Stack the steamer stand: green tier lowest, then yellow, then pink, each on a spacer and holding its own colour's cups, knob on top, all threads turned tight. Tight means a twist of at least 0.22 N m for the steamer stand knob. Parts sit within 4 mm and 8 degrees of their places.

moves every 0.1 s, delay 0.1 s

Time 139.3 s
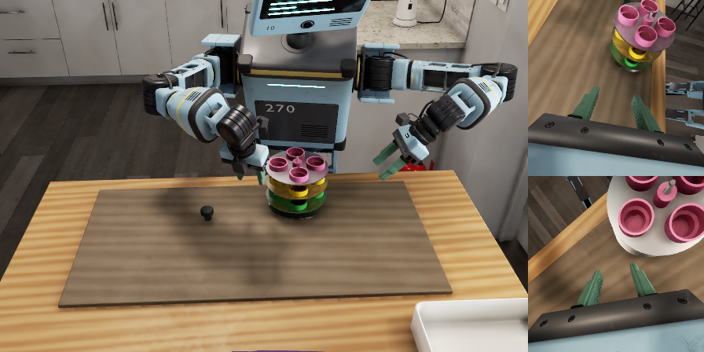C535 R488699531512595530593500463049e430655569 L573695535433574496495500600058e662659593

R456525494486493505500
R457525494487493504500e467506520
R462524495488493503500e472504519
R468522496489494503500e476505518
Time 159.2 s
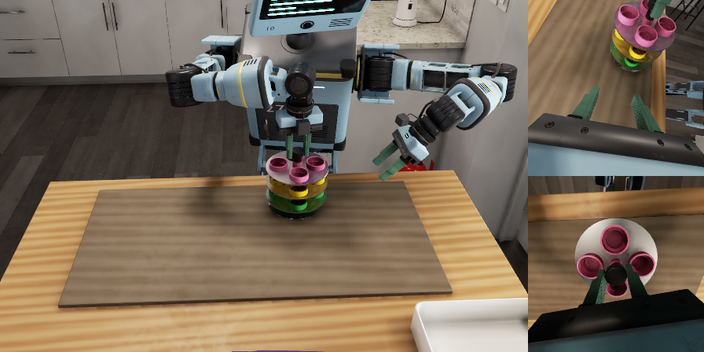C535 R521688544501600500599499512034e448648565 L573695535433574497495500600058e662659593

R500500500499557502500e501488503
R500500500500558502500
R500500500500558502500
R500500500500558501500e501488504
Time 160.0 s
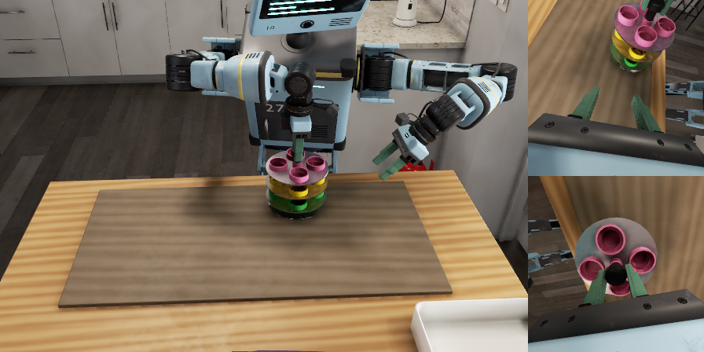C535 R521688544500600499497499400034e447639568 L573695535433574496495500600058e662659593

R501500499500558501500
R501500499500558500500
R500500499499558501500
R500500499499558501500e504484507
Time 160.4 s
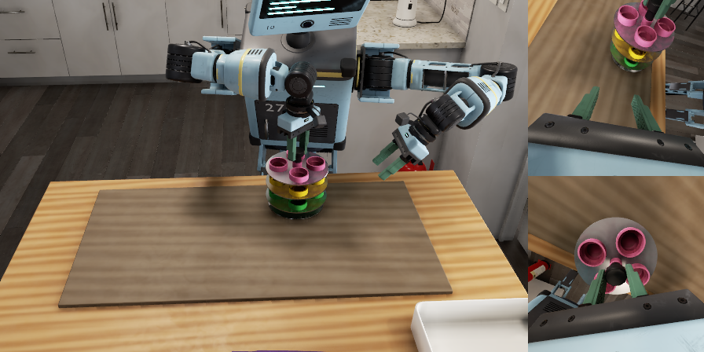C535 R521688544500600500422500437034e448634570 L573695535433574496495500600058e662659593

R500500499499558501500
R500500499499558502500
R500500499499558502500
R500500499499558502500e509481510
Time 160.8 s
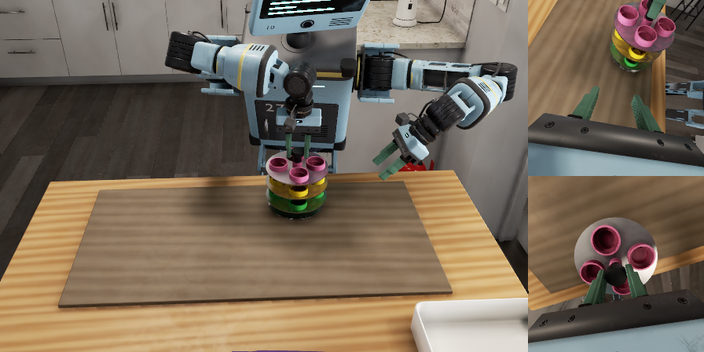C535 R521688544501600500402501518034e449628573 L573695535433574496495500600058e662659593

R499500499500557502500
R499500499500557502500
R499500499500558502500
R499500499501553502500
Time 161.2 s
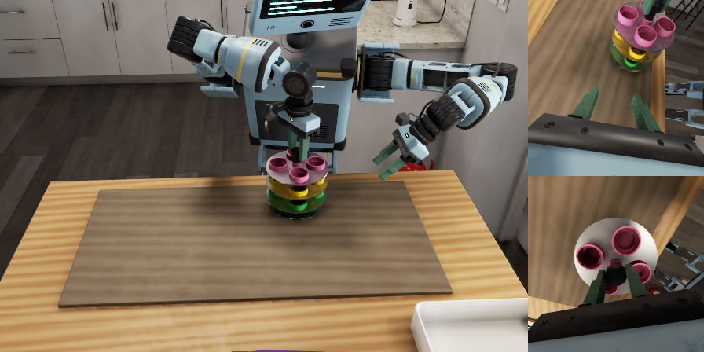C535 R521688544501600499449501586034e452620577 L574695535433574496495500600058e662659593

R499500499501531502500
R499500499501511501500
hold
hold
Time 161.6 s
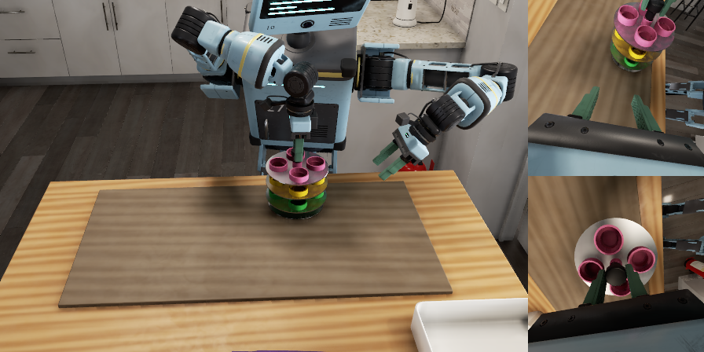C535 R521688544500600499497501600034e455616580 L574695535433574496495500600058e662659593

R499500500501499500510
hold
hold
hold
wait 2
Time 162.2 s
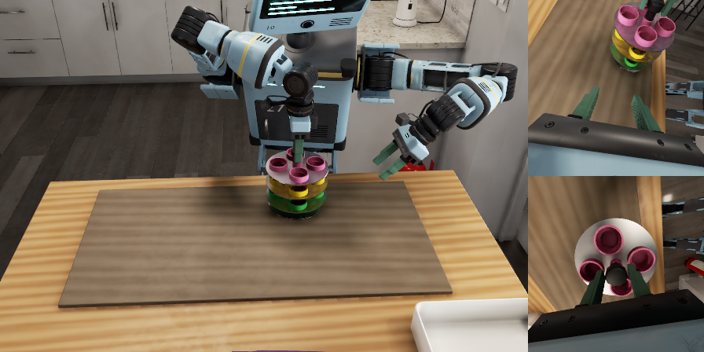C535 R521688544500600499497501600044e454616580 L573695535433574496495500600058e662659593

R500500500500494500500
R500500500500473500500
R500501500501453500500e495512492
R500501500501444500500
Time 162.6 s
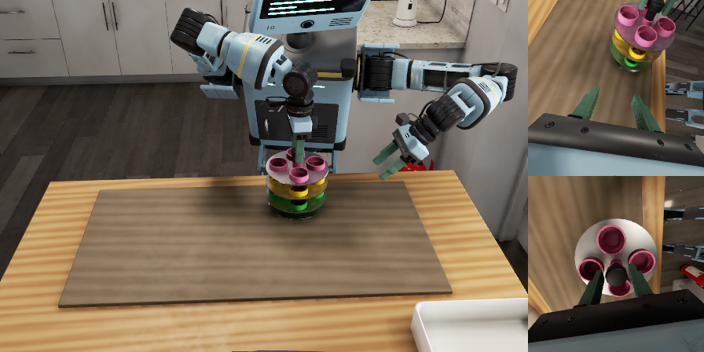C535 R521688544500600500480501598044e453618579 L573695535433574496495500600058e662659593

R501500500500442499500
R500500500500442499500
R500500500500442500500
R500500500500442500500
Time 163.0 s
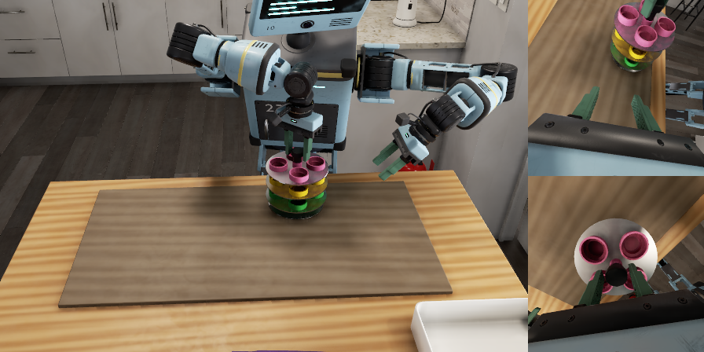C535 R521688544500600500413500550044e450625575 L573695535433574496495500600058e662659593

R500500500501442499500e496512494
R500500500501442499500
R500500500500443499500
R500501500500443500500
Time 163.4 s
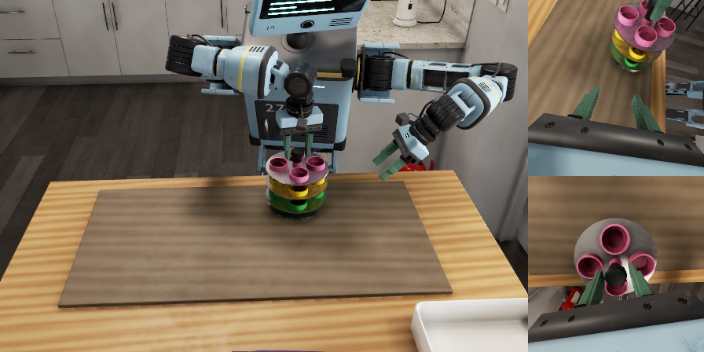C535 R521688544500600500406500466044e449631571 L573695535433574496495500600058e662659593

R500500500500442500500
R501500500501442500500
R500500500501442499500e498511496
R500500500501442499500
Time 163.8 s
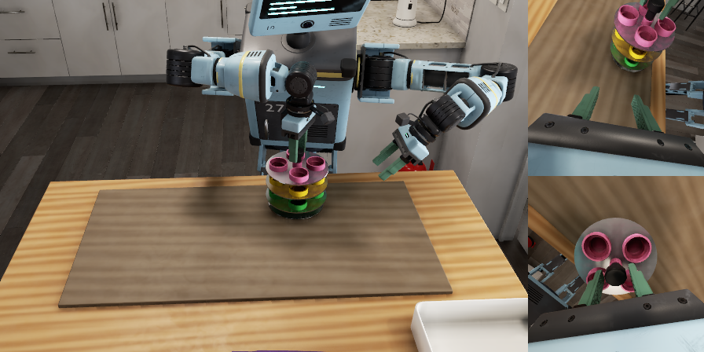C535 R521688544500600500465500406044e448638569 L573695535433574496495500600058e662659593

R500500500500442500500
R501501500500442500500
R500500500501442499500e500509497
R500500500501442499500
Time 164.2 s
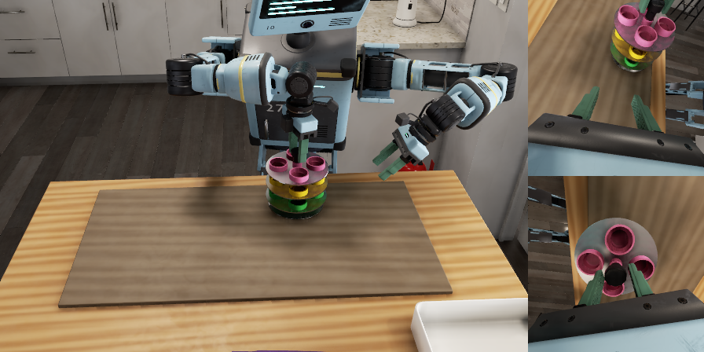C535 R521688544500600499549500413044e448643567 L573695535433574496495500600058e662659593

R500500500500442500500
R500500500500442500500
R500500500501442500500
R500500500501443500500e502506498
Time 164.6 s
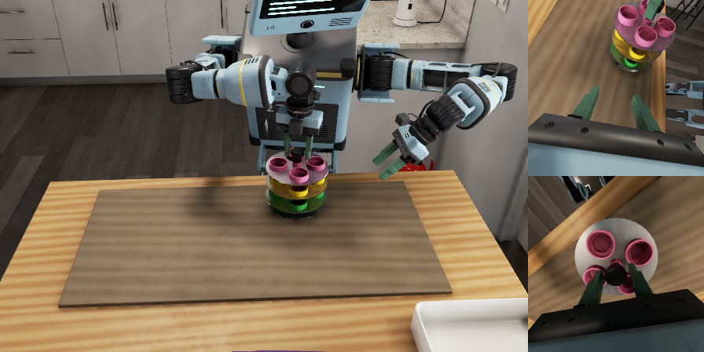C535 R521688544500600499598500481044e448647566 L573695535433574496495500600058e662659593

R500500500501443499500
R500500500500442499500
R500501500500447500500
R500500500500468500500
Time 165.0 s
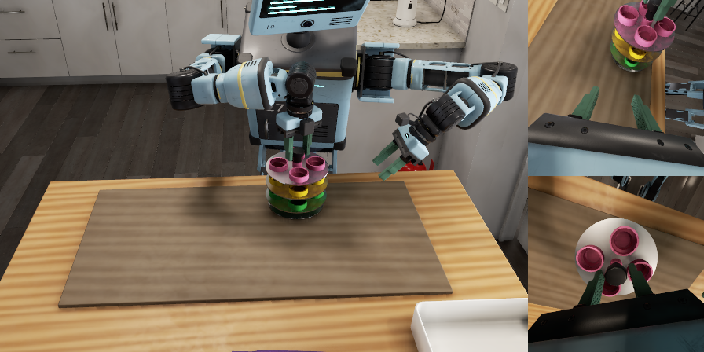C535 R521688544500600500579500562044e448651565 L573695535433574496495500600058e662659593

hold
R500500500
hold
R500500500500500500460
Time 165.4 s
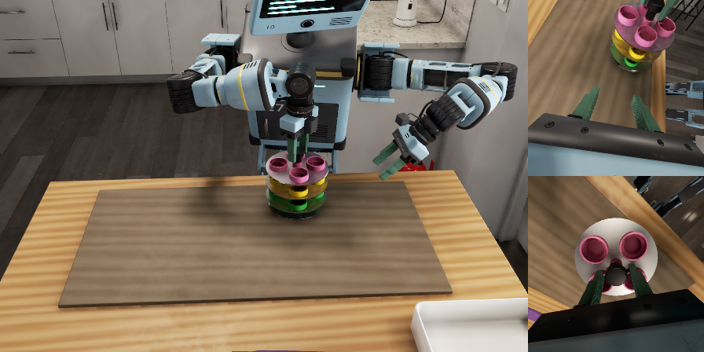C535 R521688544500600500558500581044e448652564 L573695535433574496495500600058e662659593

R500500500500500500460
R500500500500500500461
hold
R500500500500506500500
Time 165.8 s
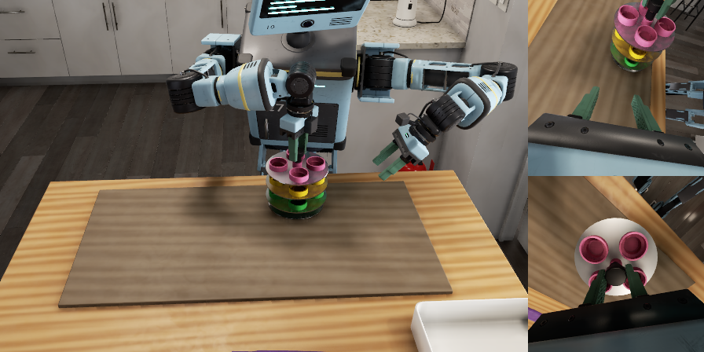C535 R521688544500600500558500581034e449652564 L573695535433574496495500600058e662659593

R500500500500526500500e499491502 Le500501500
R500500500500547501500e499479505
R500500500500556501500
R500500500499558501500e500486504
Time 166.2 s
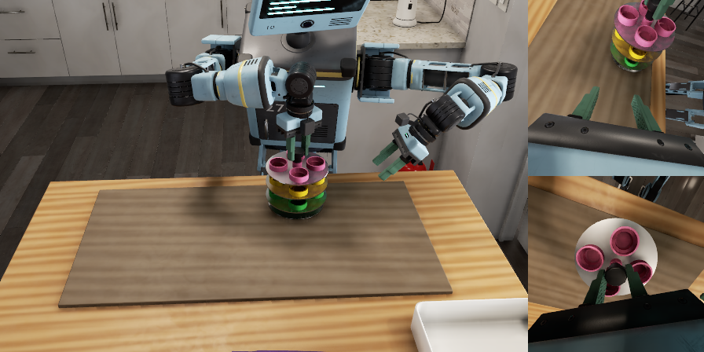C535 R521688544500600500589500546034e448648565 L573695535433574496495500600058e662659593

R500500500499558501500
R500500500499558501500e500487504
R500500500499558502500
R500500500500558502500
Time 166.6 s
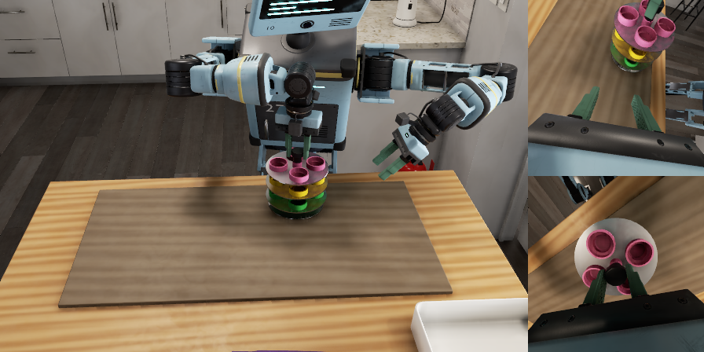C535 R521688544501600500592499462034e447643567 L573695535433574496495500600058e662659593

R500500500500558502500e504487504
R500500500500557502500
R500500500500555502500
R501500500501554501500
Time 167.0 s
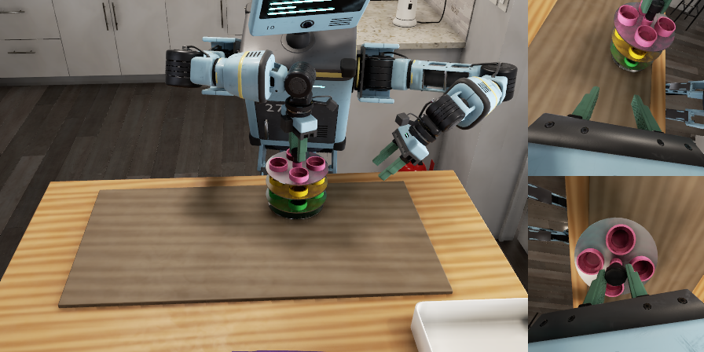C535 R521688544500600499532499405034e447637569 L573695535433574496495500600058e662659593

R501500500500555501500
R501500500500557501500
R501500499500558500500
R501500499500558500500
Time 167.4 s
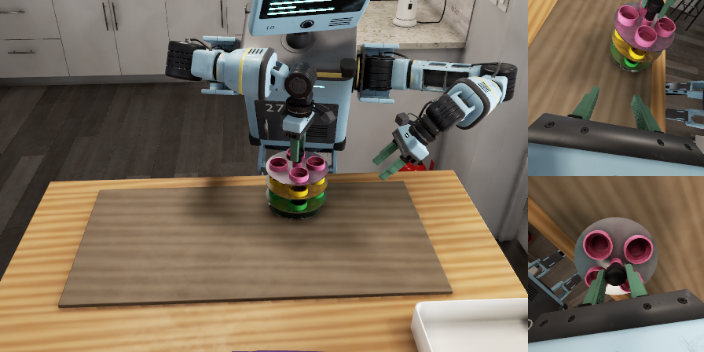C535 R521688544500600500451500413034e448633571 L573695535433574496495500600058e662659593

R500500499500558501500
R500500499499558501500
R500500499499558501500e506482509
R500500499499558501500
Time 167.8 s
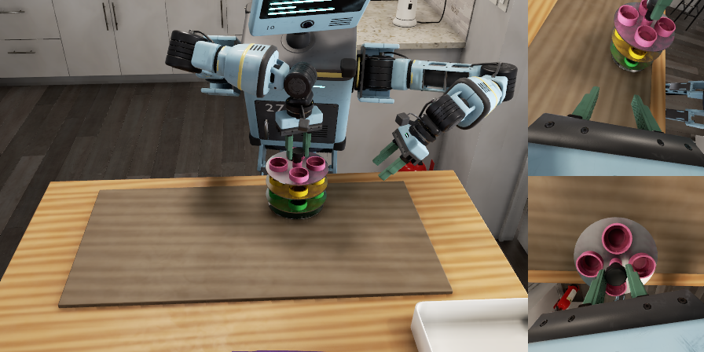C535 R521688544501600500402501480034e449628573 L573695535433574496495500600058e662659593

R500500499499558502500
R500500499499558502500
R499500499500558502500e512481512
R499500499500558502500
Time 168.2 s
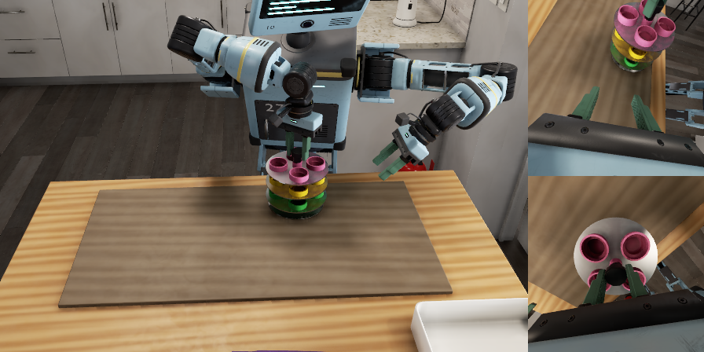C535 R521689544502600500422502562034e452621577 L573695535433574496495500600058e662659593

R499500499500558503500
R499500499501555502500
R499500499501536501500
R499500499501514501500
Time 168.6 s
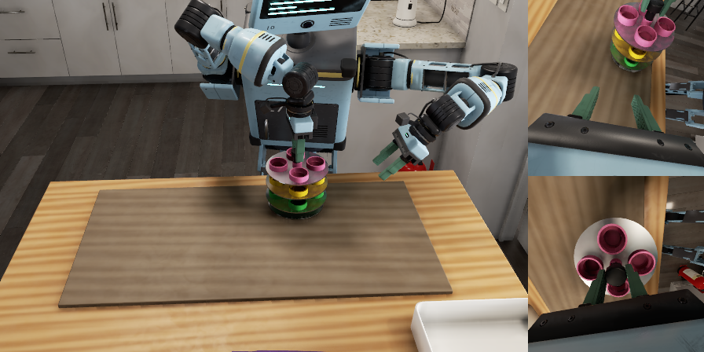C535 R521689544501600499491501600034e457613582 L574695535433574496495500600058e662659593

hold
hold
R499500499501500501510
hold
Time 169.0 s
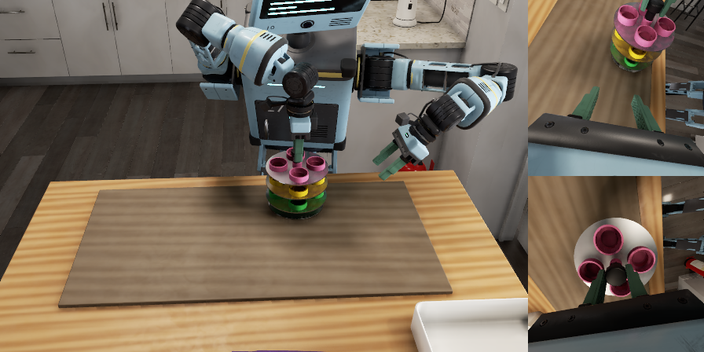C535 R521689544501600499497501600034e458612583 L573695535433574496495500600058e662659593

hold
hold
R500500501500497500500
R500500502500478500500e487518486
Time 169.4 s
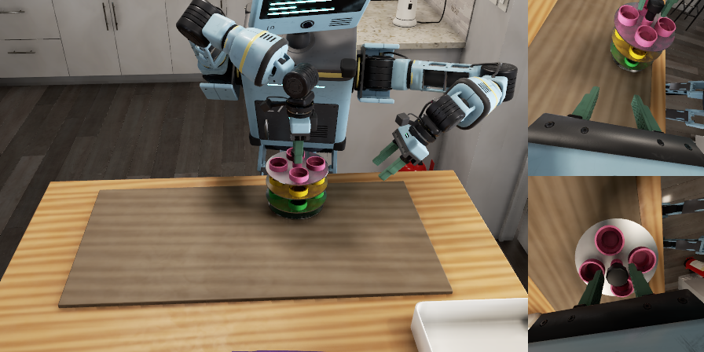C535 R521689544500600500497500600044e458612583 L573695535433574496495500600058e662659593

R500500501501457500500e480530478
R499501498501447499500
R500500499500445499500
R501500501500445500500
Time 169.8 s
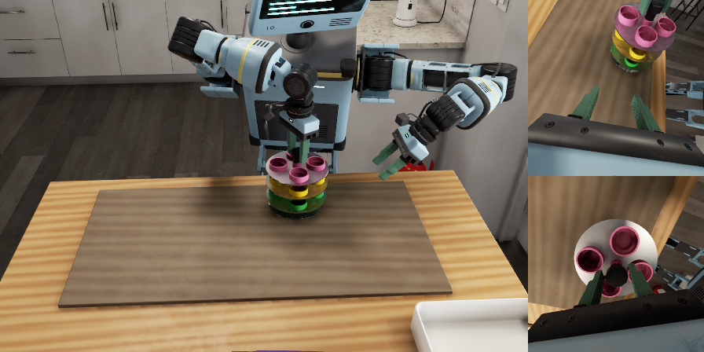C535 R521689544500600500439500579044e452621577 L573695535433574496495500600058e662659593

R501500501500444500500
R500501499501444499500
R499501499501445499500
R500500500500445499500e498512494
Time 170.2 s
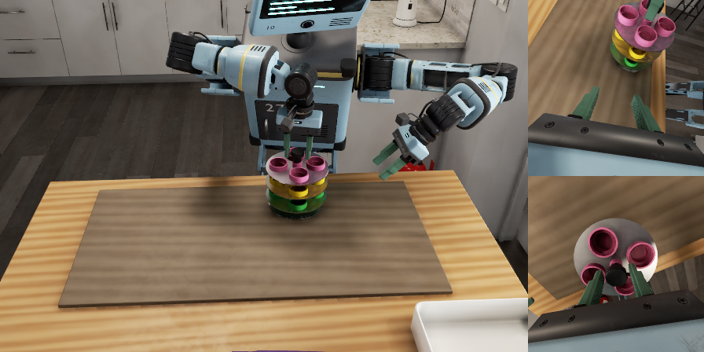C535 R521689544500600500400500508044e450629573 L573695535433574496495500600058e662659593

R500500501500444500500
R501500501500444500500
R500500500501445499500
R500500499501446499500e499505498
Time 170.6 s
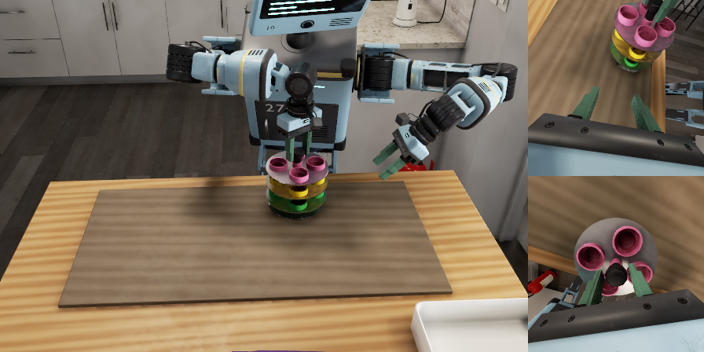C535 R521689544500600499427500432044e448634570 L573695535433574496495500600058e662659593

R500500500501447500500
R500500501500446500500
R500501500500445499500
R500500499501445499500e499509497
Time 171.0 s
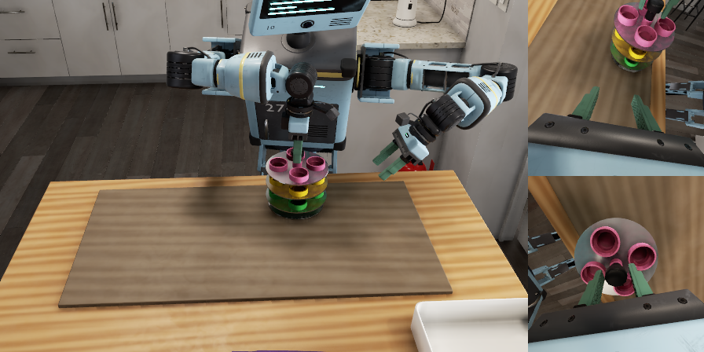C535 R521689544500600500499500400044e448638568 L574695535433574496495500600058e662659593

R500500500501444500500
R501500501500444500500
R500500500500444499500
R500500500501445499500
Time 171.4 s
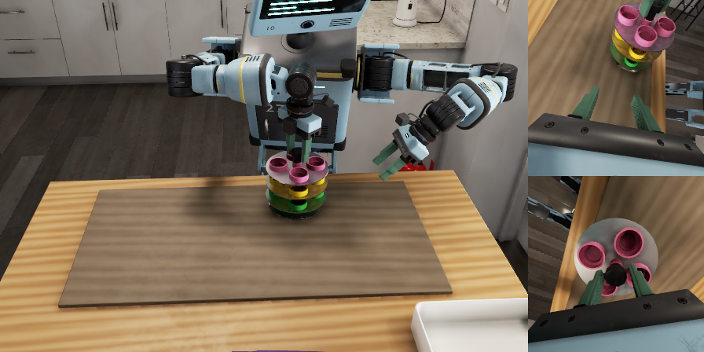C535 R521689544500600499573500432044e448643567 L573695535433574496495500600058e662659593

R500500500501446500500e501506498
R500500500500463500500
R500500500500485500500
hold
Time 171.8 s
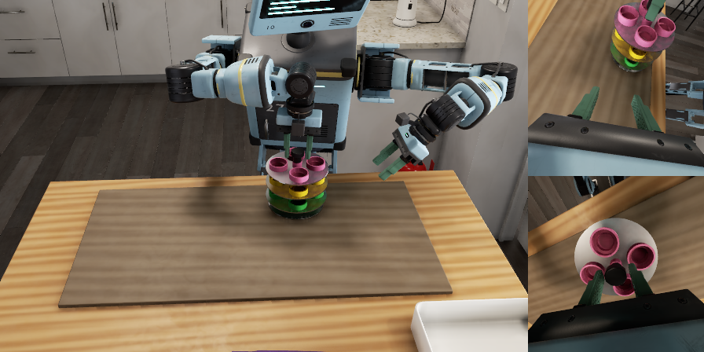C535 R521689544500600500599500489044e448646566 L573695535433574496495500600058e662659593

hold
R500500500500501500460
R500500500500500500460
R500500500500500500460
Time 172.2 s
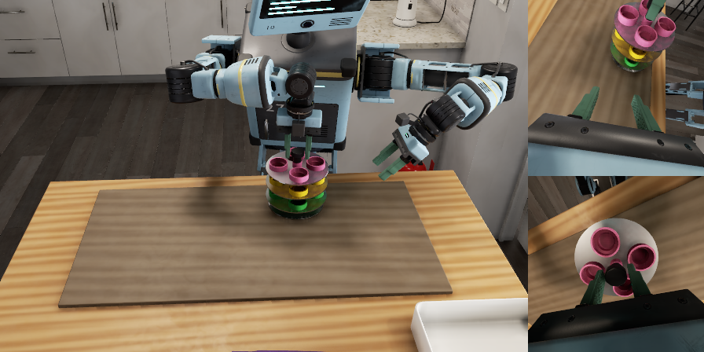C535 R521689544500600500599500489035e448646566 L573695535433574496495500600058e662659593

hold
R500500500500502500500
R500500500500518500500
R500501500499539500500
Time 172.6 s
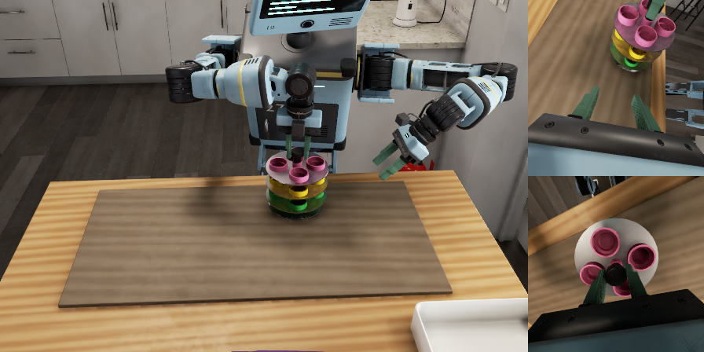C535 R521689544500600500599500485034e448646566 L573695535433574496495500600058e662659593

R500501500499551501500
R500501500500553501500
R500501500500553500500
R500501500500554501500e501488504
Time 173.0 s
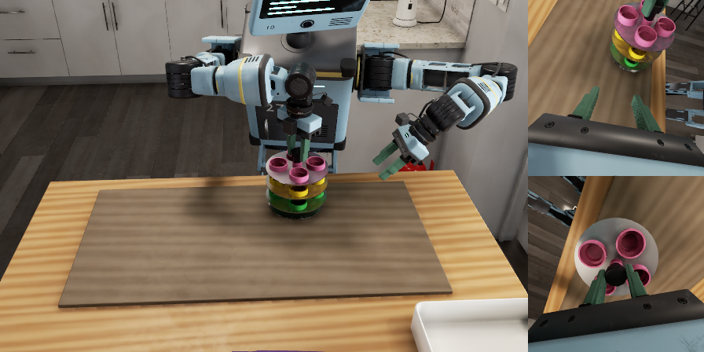C535 R521689544500600500563500423033e448643567 L573695535433574496495500600058e662659593

R500501500500554501500
R500501500499553501500
R500501499499553501500
R500501499499554501500
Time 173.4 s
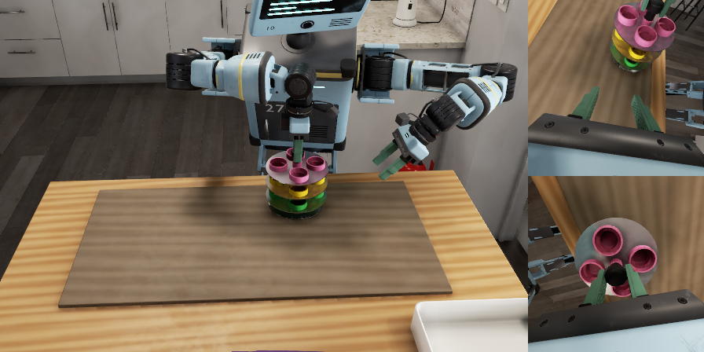C535 R521689544500600500489500401033e448639568 L573695535433574496495500600058e662659593

R500501499499554501500e503486505
R500501499499554501500
R500501499499553501500
R500501499499553502500
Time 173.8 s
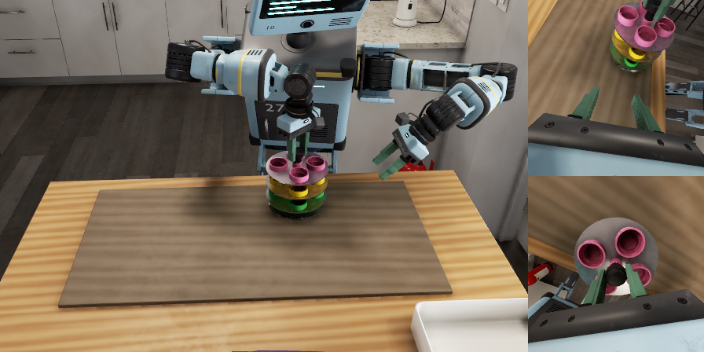C535 R521689544501600500420501439033e448634570 L573695535433574496495500600058e662659593

R500501499499554502500e506484507
R500501499499554502500
R500502499499554502500
R500502499500554503500
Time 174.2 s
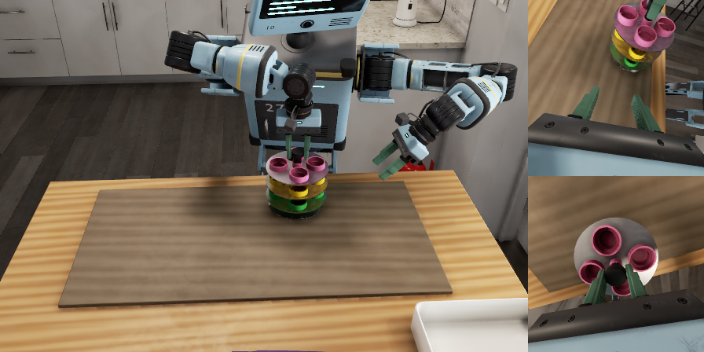C535 R521689544502600500401502515033e449628573 L573695535433574496495500600058e662659593

R499501499500554503500e510483509
R499501499500552502500
R499501499500536502500
R499501499501516501500
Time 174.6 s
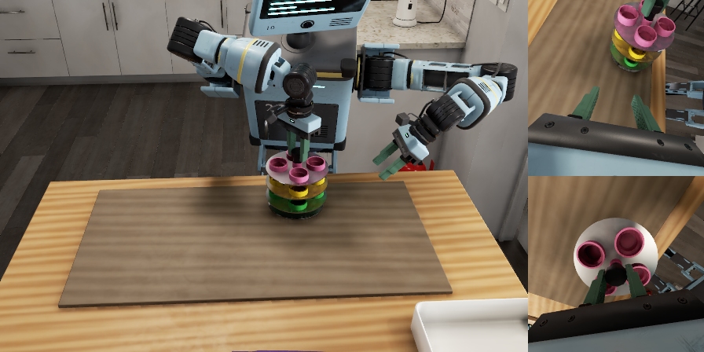C535 R521689544501600499437501578034e451622577 L574695535433574496495500600058e662659593

R500501500
hold
R500501500500502501524
hold
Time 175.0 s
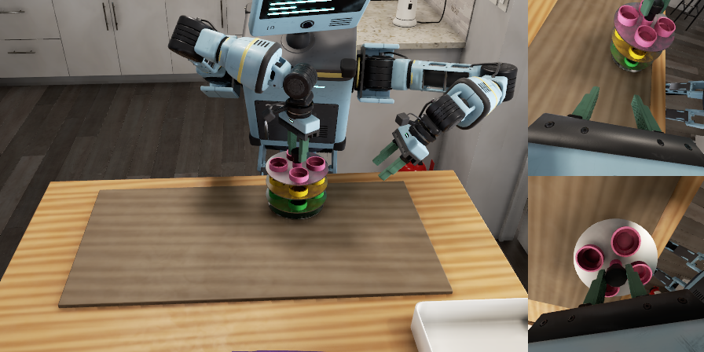C535 R521689544500600500442500582034e452621577 L573695535433574496495500600058e662659593

R501500500500501500500
hold
hold
R500497500
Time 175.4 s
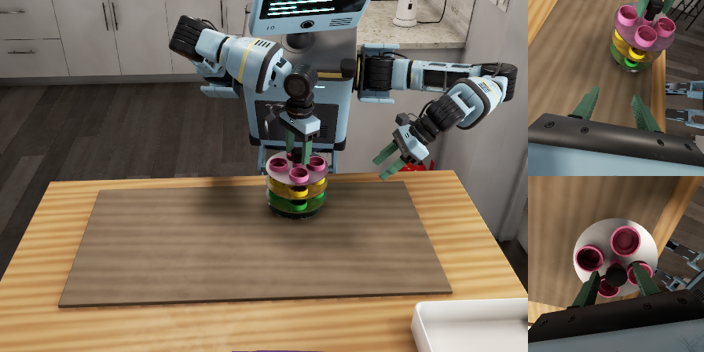C535 R521689544500600500444500583058e453621577 L573695535433574496495500600058e662659593

R500493500
R500484500
R500476500e496499501
R498475506e492499502
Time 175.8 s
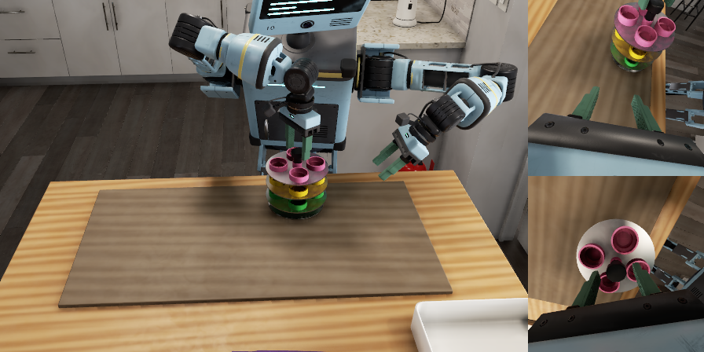C535 R521684544500600500444500583058e453619578 L573695535433574496495500600058e662659593

R494480512e488499503
R489485524e480503502
R485491535e472507502
R482496541e471502507
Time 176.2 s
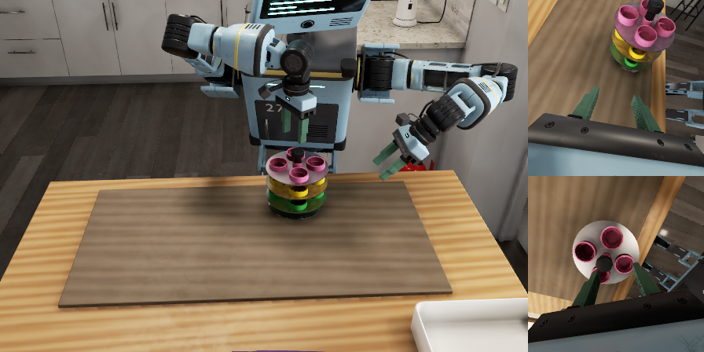C535 R518676552500600500444500583058e447620579 L574695535433574496495500600058e662659593

R482499543e473499510
R485499538e478504506
R487500530e483506503
R492501517
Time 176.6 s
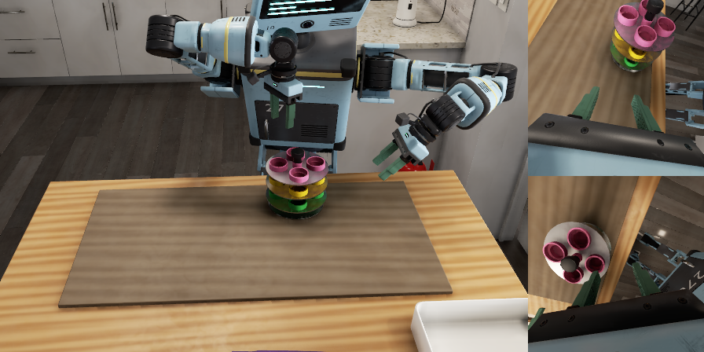C535 R511675569500600499444501583058e435621582 L573695535433574496495500600058e662659593

hold
R500500501
hold
hold
